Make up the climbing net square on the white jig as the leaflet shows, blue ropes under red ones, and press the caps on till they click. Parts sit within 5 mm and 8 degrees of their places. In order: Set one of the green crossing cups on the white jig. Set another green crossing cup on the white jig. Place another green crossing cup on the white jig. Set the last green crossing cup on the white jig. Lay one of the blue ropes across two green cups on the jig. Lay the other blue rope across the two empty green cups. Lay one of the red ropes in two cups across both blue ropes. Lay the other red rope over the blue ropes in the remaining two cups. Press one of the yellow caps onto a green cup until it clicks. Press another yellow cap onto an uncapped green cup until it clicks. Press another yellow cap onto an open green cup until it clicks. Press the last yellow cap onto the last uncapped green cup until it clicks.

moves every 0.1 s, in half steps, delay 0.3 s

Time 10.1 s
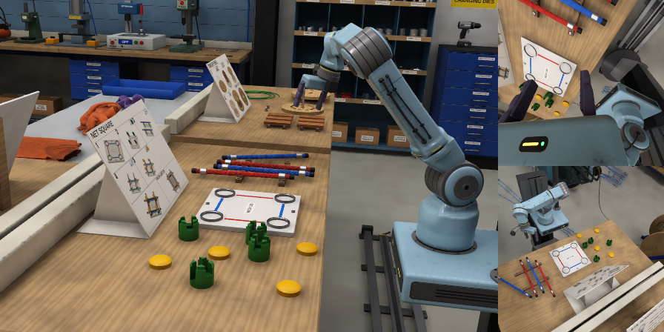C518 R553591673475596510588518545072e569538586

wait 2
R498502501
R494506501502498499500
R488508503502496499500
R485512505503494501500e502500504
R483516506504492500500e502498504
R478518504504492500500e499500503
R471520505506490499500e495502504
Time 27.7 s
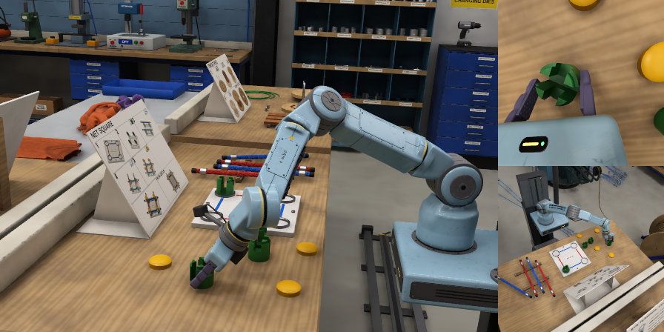C518 R477650522443580515526500597064e543572577

hold
hold
hold
hold
R501492502
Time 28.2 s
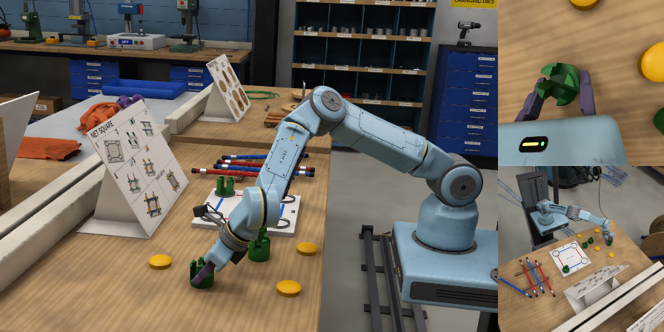C518 R477650522443580515526500597051e543572577

R500478504
R501466524500498500500
R500464555500492500500
R498466583498484501500e516466592
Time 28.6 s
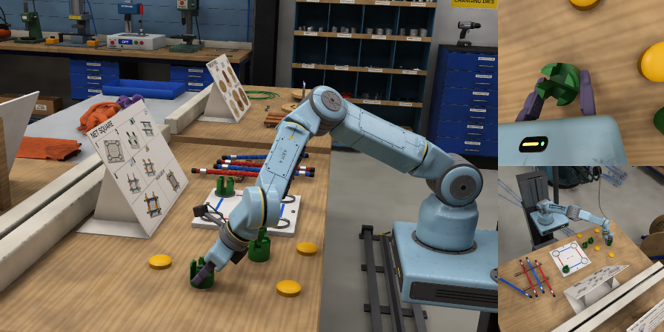C518 R477650522443580515525500597051e543572577

R498474597498476501500e518472611
R499480603500472500500e524476615
R499480605500472500500e529482615
R500486602499474498500e531492611
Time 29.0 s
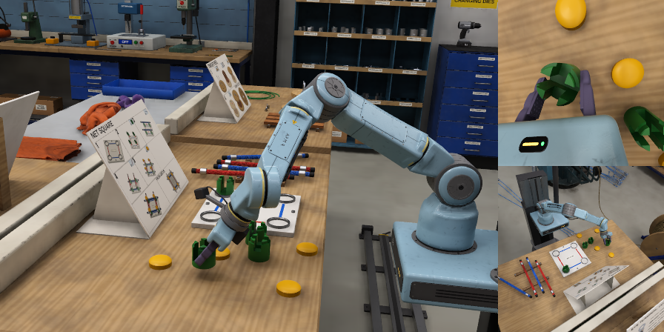C518 R477642533441580512519500598051e546565589

R499490603500472500500e535500610
R499490605500472500500e540506610
R500492606500472500500e542514606
R498494607500472500500e544522605
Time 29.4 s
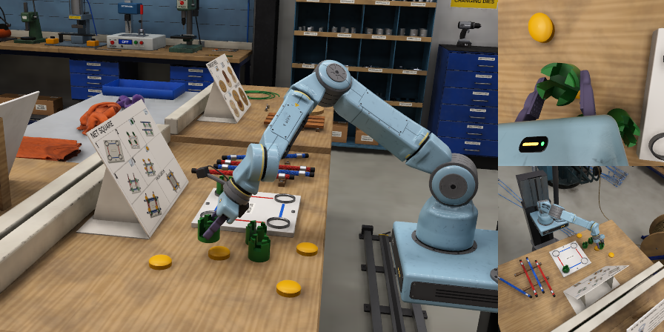C518 R477639556441580499498500600051e552561614

R499496605500472500500e544532601
R499500600500474500500e542540593
R499502598500478500500e540546583
R500504578500484500500
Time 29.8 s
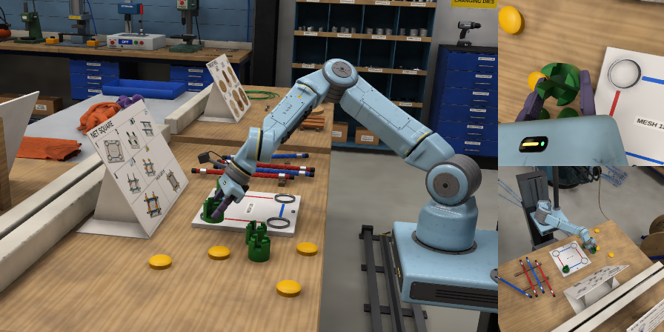C518 R477637579442580487477500597051e561564637

R499504549
R498502523
hold
R501500502
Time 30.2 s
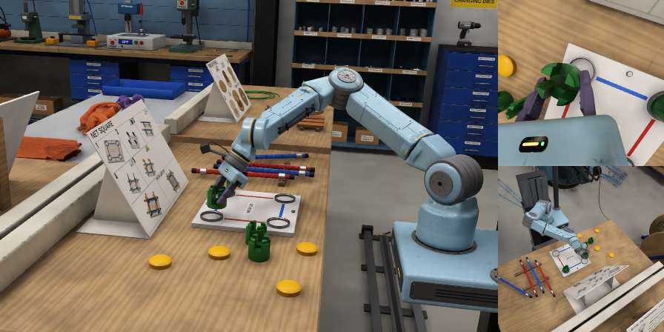C518 R477637599445580477461500592051e570572655

hold
hold
hold
R495508498
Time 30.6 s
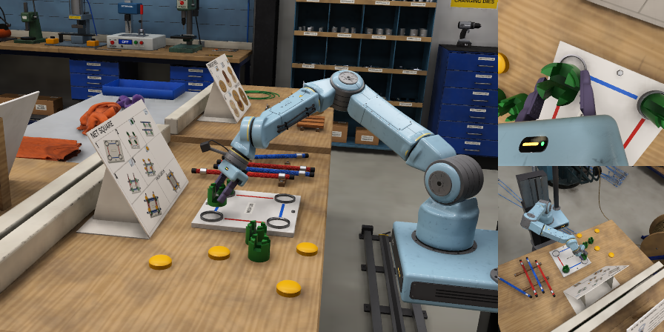C518 R477637602445580477461500592051e571573656

R489518496
R487522495
R488522497
R492522497
R494524496
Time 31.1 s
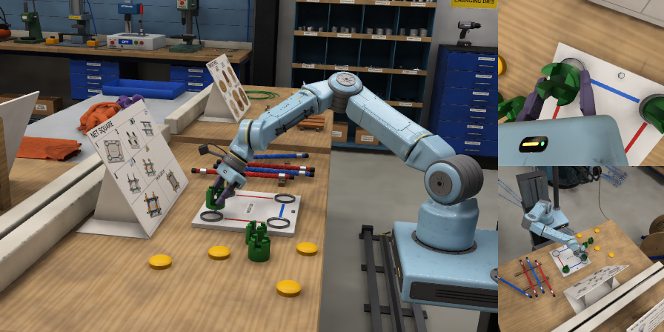C518 R475640602445580477461499592051e569575656

R497524499e491522504
R498520501e497520508
R501512502e499508503
hold
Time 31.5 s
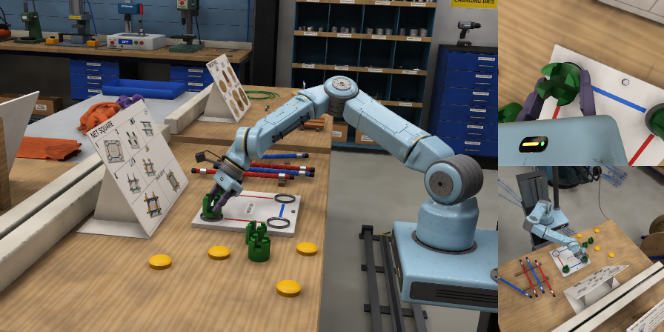C518 R474645601445580477461499592051e567578655

hold
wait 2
R500502500500498500513
R500500500
hold
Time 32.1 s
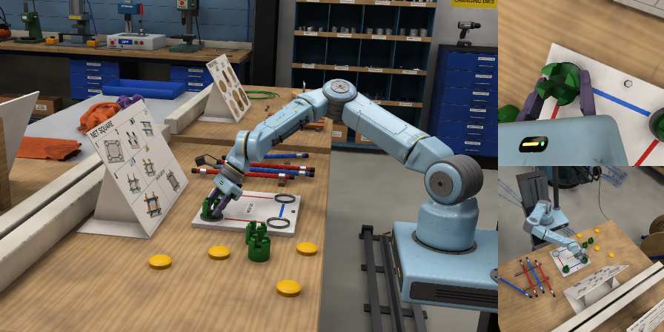C518 R474647601445580477461500592051e566580656

R500498500
R499500503
hold
R500490504
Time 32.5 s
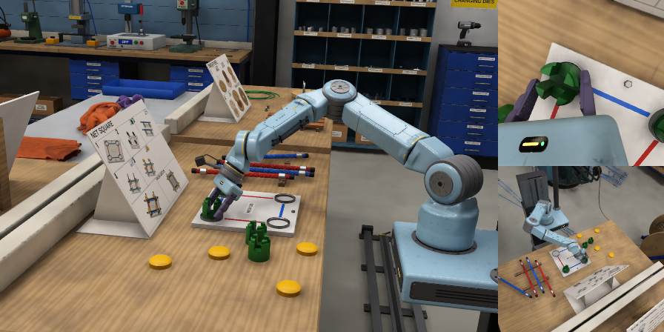C518 R474647601445580477460500592064e566580656

R501474506
R506452508
R514432506
R529430495499504498500e530450497
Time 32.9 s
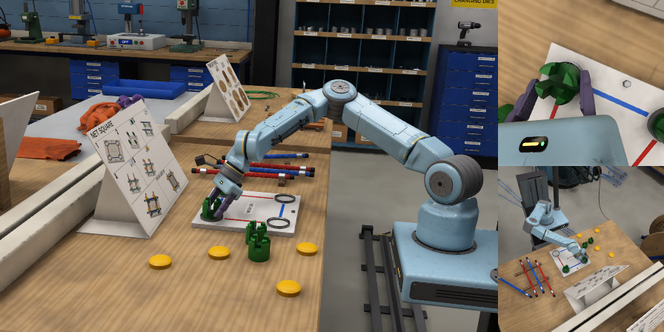C518 R474646602445580477460500592064e566580656

R548458475501508497500e529442486
R563482452501510497500e525428470
R574498442502514495500e520422455
R581508437502518495500e515424444
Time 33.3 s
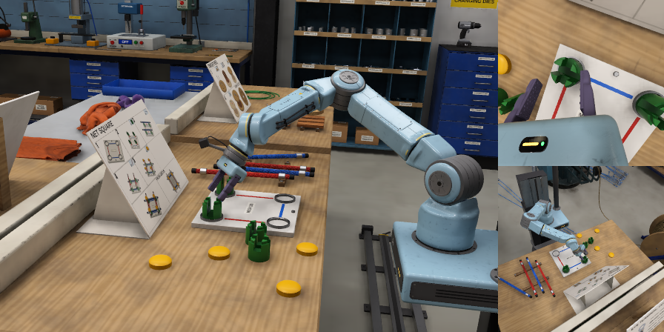C518 R477633603445580477461500592064e572572656

R581514434502518495500e511434439
R578518436500516496500e505448442
R572520441500516496500e497462448
R558518454500512496500e494476461
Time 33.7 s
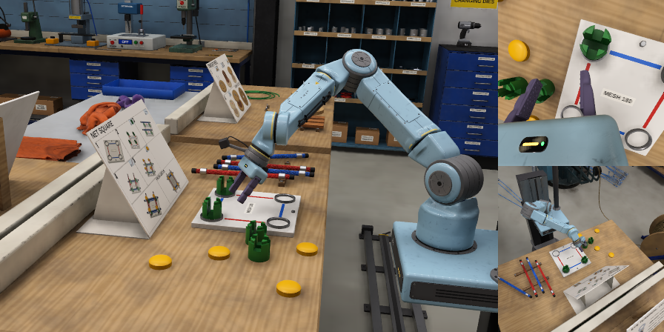C518 R492632591445582484471500596064e576555647

R537512471501506497500e495488476
R518508487
hold
hold
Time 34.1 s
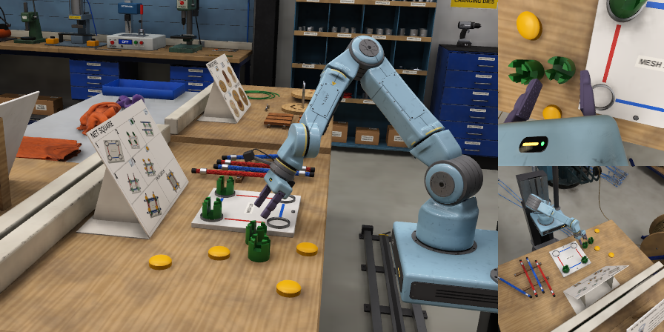C518 R508636578446584490482500598064e576547636

hold
hold
hold
R491516495500500500495
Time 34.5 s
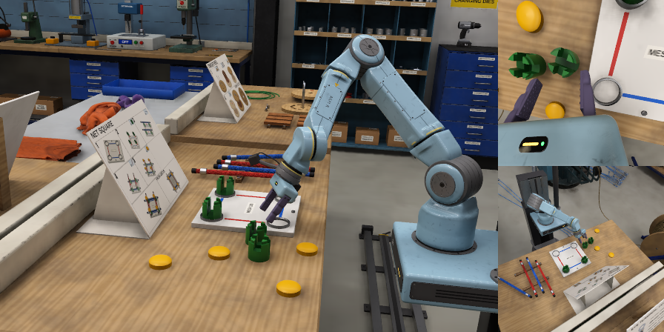C518 R510637576447584491482500598064e576546635

R482536491
R474552488
R472558489e446558504
R480548490e458548505
R488528494e477528502
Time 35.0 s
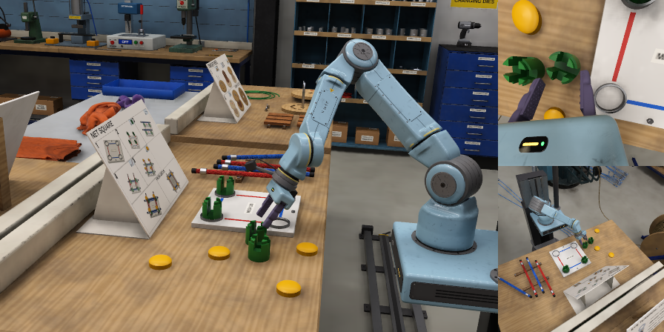C518 R507642575447584491482500598059e572549634

R496510497
hold
hold
hold
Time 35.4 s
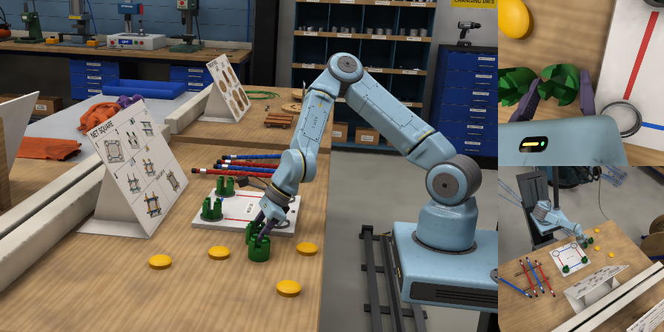C518 R504650573447584491482500598059e563559635

hold
R500500500500502500483
hold
hold
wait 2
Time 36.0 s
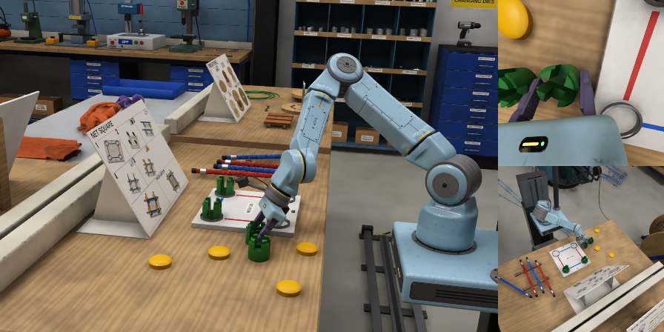C518 R504651573447584491483500599058e563559635

hold
R500492500
R500478500
R510464511500496500500
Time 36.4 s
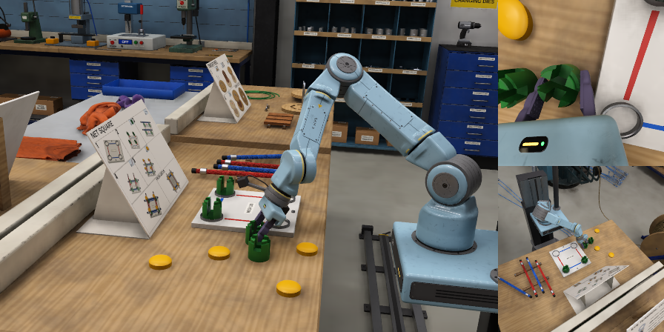C518 R504651573446584491483500599051e563559634

R526452530500490500500
R540452552500484500500e574460544
R550462562500480500500e586468559
R554474567500480500500e587476556
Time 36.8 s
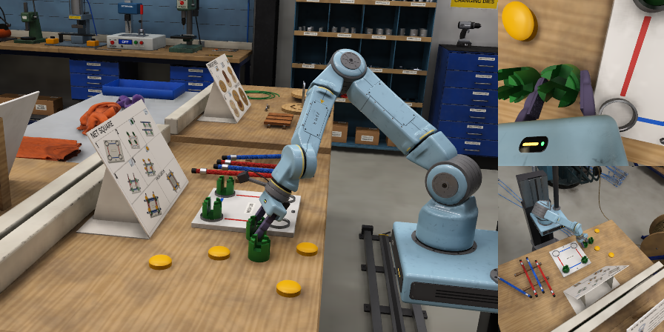C518 R504646574447584491482500598051e567555634

R554486565500482500500
R543496553500486500500
R525502533
R511504514499498498500
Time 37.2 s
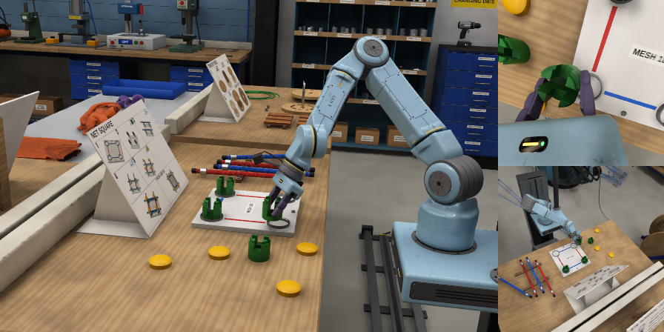C518 R515638586448584484469499595051e584547645

R504502505
hold
hold
hold
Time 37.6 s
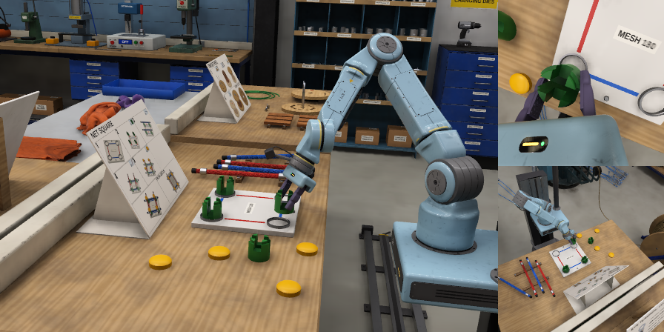C518 R521637594450584480463500593051e593546650

hold
R494508501
R488516499501500502500
R485520496
R487520495
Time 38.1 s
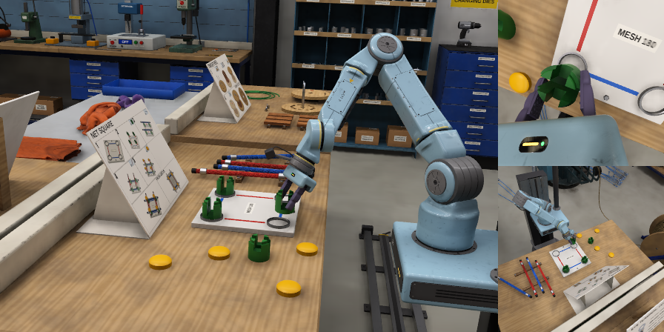C518 R521638594450584480463500593051e594546650

R490522498e477532518
R493522499e481532520
R497522499e485526514
R499520498e487522511
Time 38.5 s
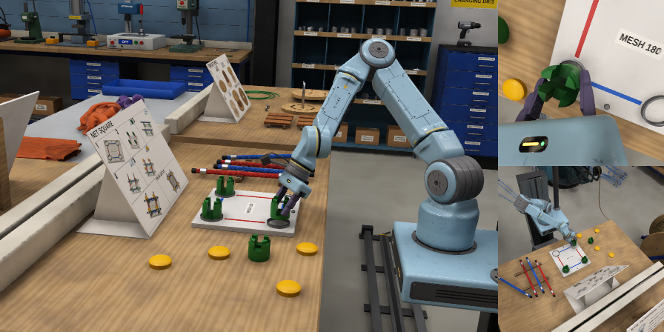C518 R518642594449584481463499593051e589550651

R500512500e494512505
Re496504502
hold
hold
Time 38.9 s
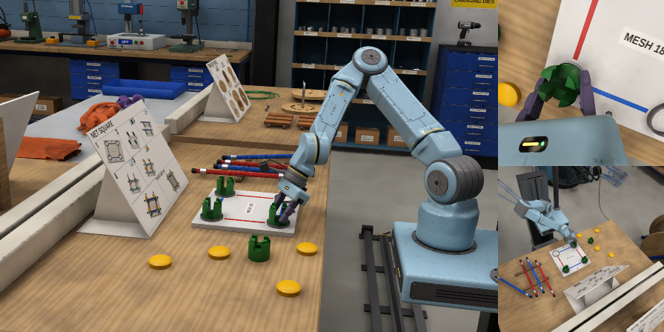C518 R517647594449584480463499593051e585556655

hold
R500500500501502502513
R498500501
R497500504500500500500
R499496503
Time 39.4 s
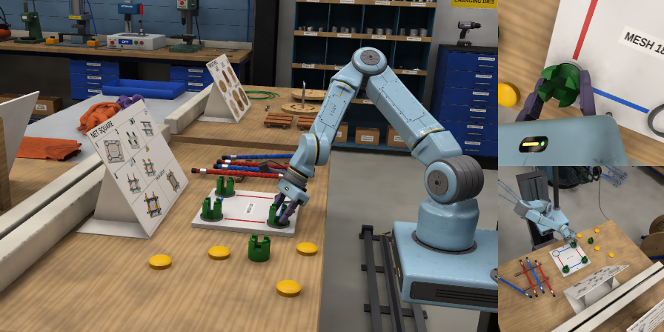C518 R517647594449584480463499593051e585556655

R502484504
R503468505
R508444507
R510428502
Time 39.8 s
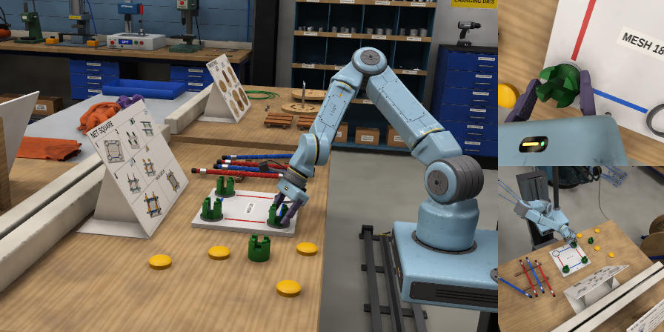C518 R517647594449584481464499593064e585556655

R501442479500496500500e529454464
R487468455500490500500
R474488428500484500500
R469500408500478500500e433518472
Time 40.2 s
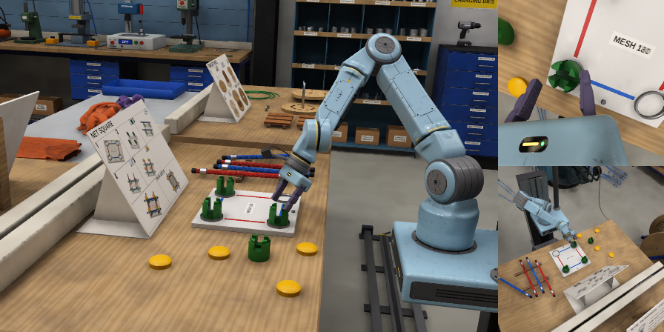C518 R519635595449584481463499593064e594544648

R467512403497476499500e422534476
R467516405497476499500e423538473
R469518408500478500500e425538469
R474518424500482500500e436536469
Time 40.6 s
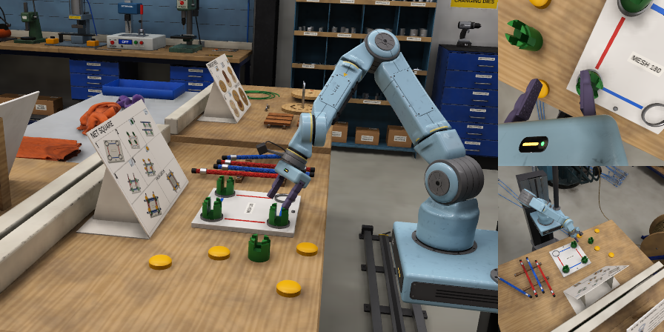C518 R514631580451584475453499588064e586544642

R482516449e457524476
R491510471498496501500
R496504487
R498500496
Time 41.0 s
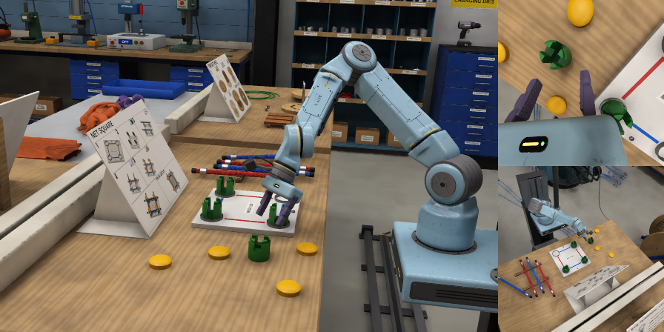C518 R507635561457584467439500579064e570552636

hold
hold
hold
R497516493
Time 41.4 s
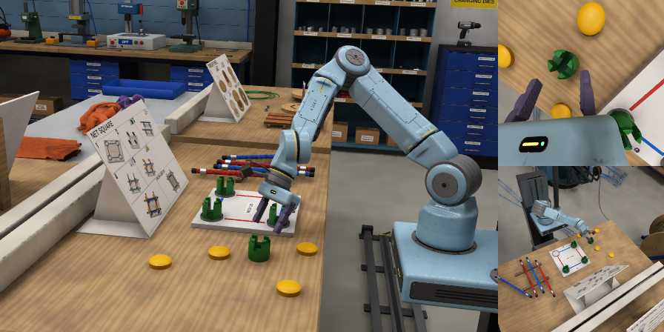C518 R506637557457584466438500578064e567554634

R491536486
R485552478e459536484
R484556477e455544484
R489544481e465536488
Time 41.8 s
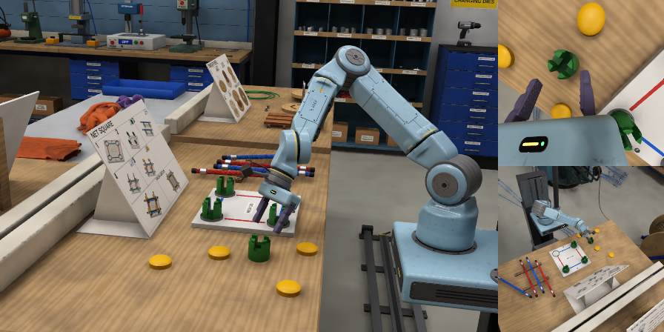C518 R506638557457583466438500578064e566554633

R495528489e479524493
R498512496e492512497
Re497504499
hold
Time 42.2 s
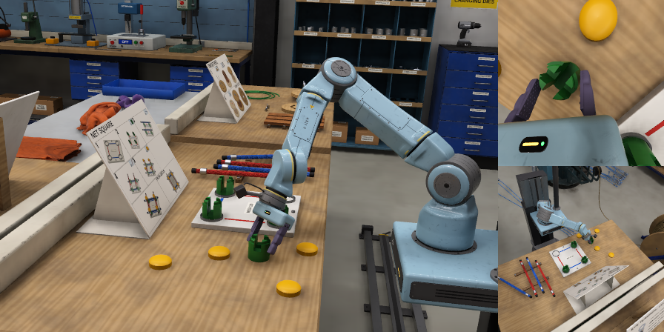C518 R503649552457584466438500578064e558562630

hold
hold
hold
R500500500500500500478
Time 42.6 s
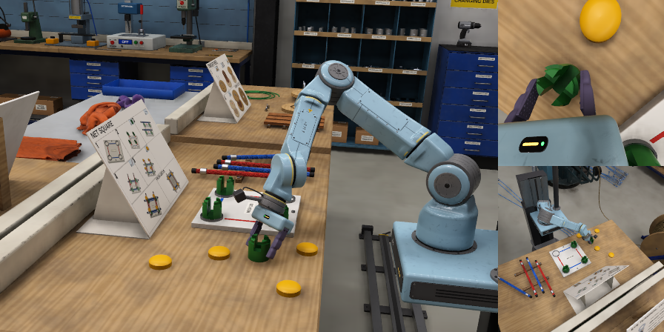C518 R502650552457583466438500578064e557564630

hold
hold
hold
hold
hold
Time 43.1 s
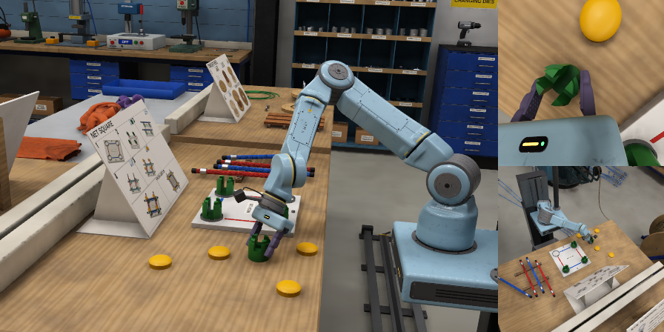C518 R502650552457583466438500578051e557564630

R501490502
R502474504
R506456517500506500500e530462503
R515442541502518499500e552444511
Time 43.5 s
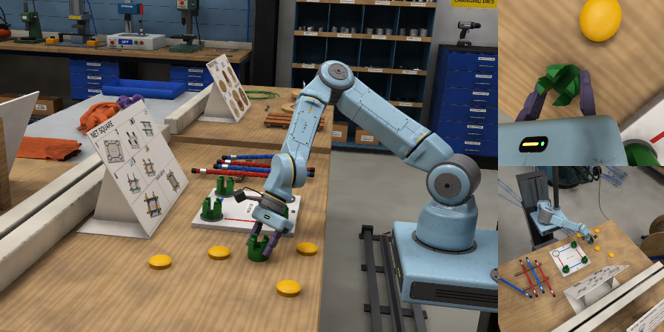C518 R502650552457583466438500578051e557564630

R522440558500528500500e567434510
R523450562500534500500e568434503
R523464562500538500500e561442497
R522470565502538499500e559448494
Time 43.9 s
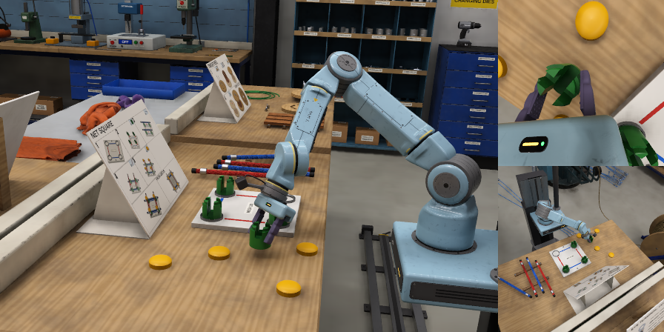C518 R504642556455584469443500582051e563555631

R523474567502538499500e556454493
R525476566500538500500
R526478567500538500500
R527482569500538500500e553462486
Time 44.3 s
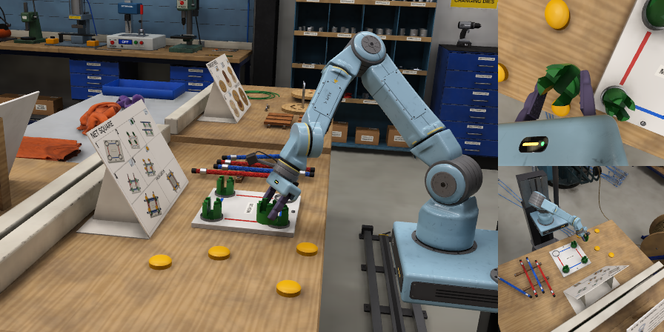C518 R509632570448584482467500594051e578542631

R527486569500538500500e548468488
R528488571502538499500e546472485
R528490571502538499500e542474482
R528492571500538500500e540478481
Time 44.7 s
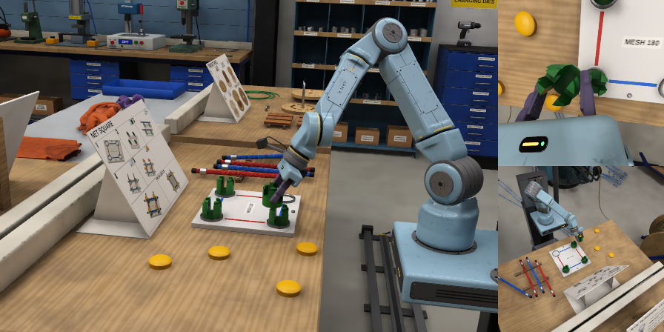C518 R515628585445584497495500600051e590533628

R527496569500538500500e532482484
R529500570500538500500e527486487
R529504570500538500500e520488490
R529506570502538499500e515492495
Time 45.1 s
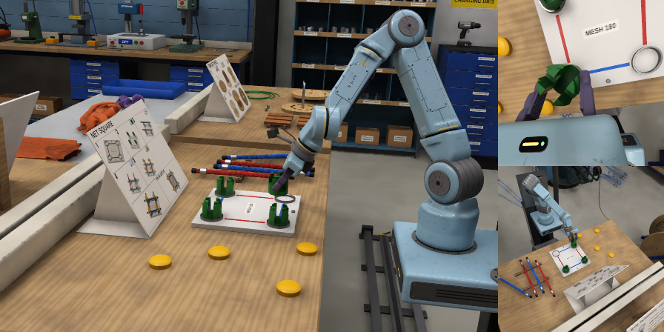C518 R521625600447584513524500597051e599527625

R529512568502538499500
R528518567500538500500
R527528565501534502500
R529540564501530502500e483520535
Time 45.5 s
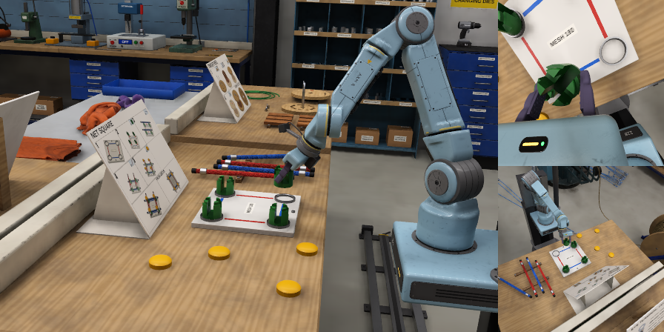C518 R527626616453584528551500586051e604525623

R523540551500522500500e482524540
R514532533500512500500e486520531
R507518514
hold
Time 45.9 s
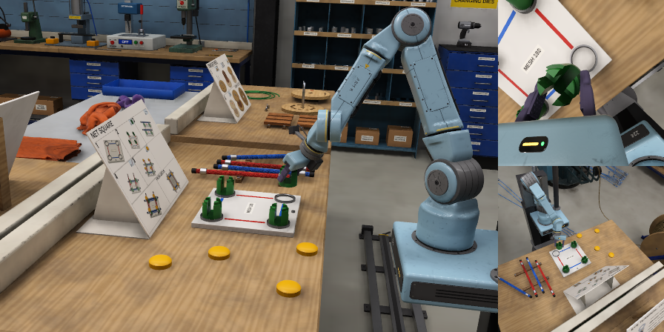C518 R534632630461583539571501570051e603527627

hold
hold
hold
hold
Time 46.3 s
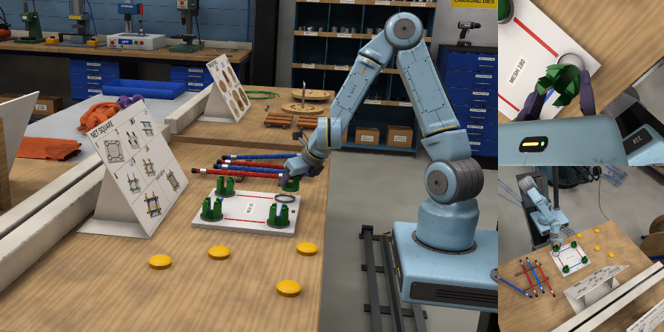C518 R536637635463583541575501566051e601530631

R494508505
R489516510
R487520511
R489520510
R491522509
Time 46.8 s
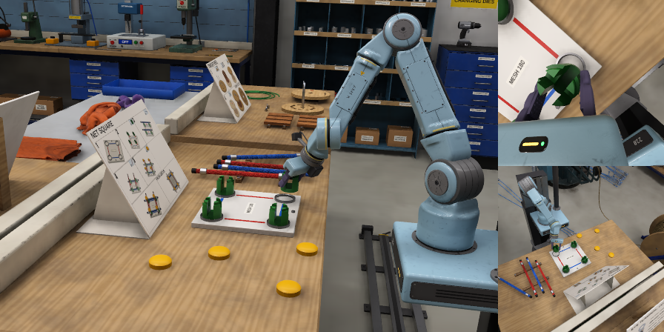C518 R535638636463583541575501566051e600530632

R494524505
R496522502
R500520500
R500510500
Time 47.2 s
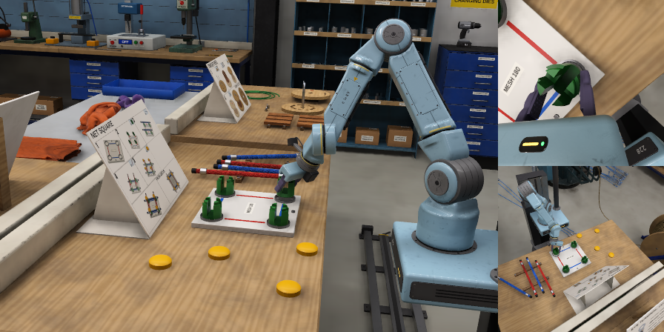C518 R533643638463583541575501566051e596534636

hold
hold
hold
hold
